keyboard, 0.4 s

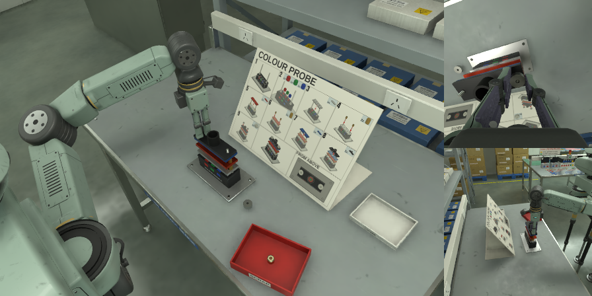R -137 661 726, 0 100 1, -42 -1 91, 23. Base. Camera 820, -8 72 69, 99 11 0

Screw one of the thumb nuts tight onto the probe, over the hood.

> e51 x4
